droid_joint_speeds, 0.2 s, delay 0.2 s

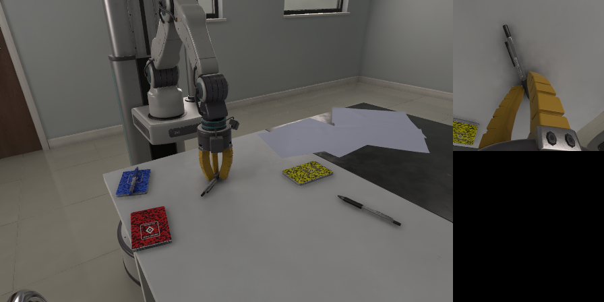R joints 4 44 98 38 50, 507 -32 759, 0 0 -100, -81 -59 0, 17. Torso joints 372. Camera 1113 -353 1173, -77 45 -44, 52 85 -3

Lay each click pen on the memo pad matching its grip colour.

[0.35, -0.04, -0.49, 0.52, -0.97, 0.89, 0.000]
